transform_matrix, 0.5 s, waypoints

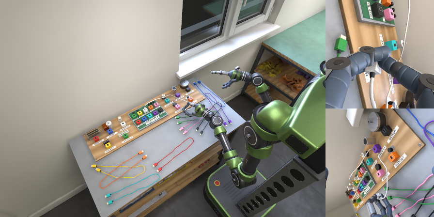R 562 -70 1025, 69 37 -62, -44 -46 -77, 126, tips 0 -75 145, 12 74 146, -12 74 146. L 568 212 898, 80 43 -43, 57 -30 76, 0, tips 0 5 142, 12 4 142, -12 -19 148. Base. Camera -46 785 1995, 51 -33 -79, -56 -83 -2
right matrix: 0.576 -0.439 0.690 0.562 -0.803 -0.464 0.375 -0.070 0.155 -0.770 -0.619 1.025; gripper: 0.126; thumb: 0.000 -0.075 0.145; index: 0.012 0.074 0.146; middle: -0.012 0.074 0.146
left matrix: -0.198 0.573 0.796 0.568 0.854 -0.298 0.426 0.212 0.481 0.764 -0.430 0.898; gripper: 0.000; thumb: 0.000 0.005 0.142; index: 0.012 0.004 0.142; middle: -0.012 -0.019 0.148
base: 0.000 0.000 0.000

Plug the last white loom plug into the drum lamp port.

right matrix: 0.575 -0.439 0.690 0.562 -0.803 -0.464 0.375 -0.070 0.155 -0.769 -0.620 1.024; middle: -0.012 0.074 0.147
left matrix: 0.101 0.450 0.888 0.580 0.942 -0.331 0.060 0.201 0.321 0.830 -0.457 0.908; thumb: 0.000 -0.007 0.136; index: 0.012 0.010 0.139; middle: -0.012 0.001 0.140
